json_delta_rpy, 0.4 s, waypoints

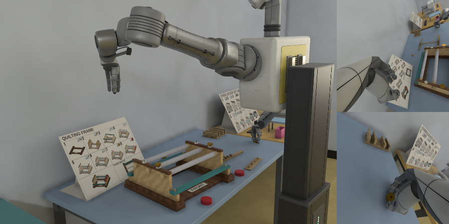R 526 -737 17, 0 0 -100, 86 -51 0, 21, tips 15 29 135, 26 67 135, 7 65 136, -11 43 71. L 534 427 530, 0 0 -100, -76 64 0, 28, tips 15 -28 134, 25 -73 135, 7 -73 135, -11 -73 131. Base. Camera -598 1245 739, 69 -69 -22, -71 -70 -3

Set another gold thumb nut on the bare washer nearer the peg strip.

{"right": {"position": {"x": -0.3, "y": 0.0, "z": 4.6}, "grip": 0.04, "thumb": {"thumb_x": 1.0, "thumb_y": 11.6, "thumb_z": -2.5}, "index": {"index_x": -0.9, "index_y": -5.7, "index_z": -0.7}, "middle": {"middle_x": 0.0, "middle_y": -3.0, "middle_z": -1.6}, "ring": {"ring_x": 0.0, "ring_y": 0.0, "ring_z": -4.9}}, "left": {"position": {"x": -0.2, "y": -0.1, "z": 0.1}, "thumb": {"thumb_x": -0.4, "thumb_y": 0.7, "thumb_z": 0.7}, "middle": {"middle_x": 0.0, "middle_y": 0.1, "middle_z": 0.0}, "ring": {"ring_x": 0.0, "ring_y": -0.4, "ring_z": -0.1}}, "base": {"forward": -0.1, "left": 0.1, "turn_left": 0.0}}
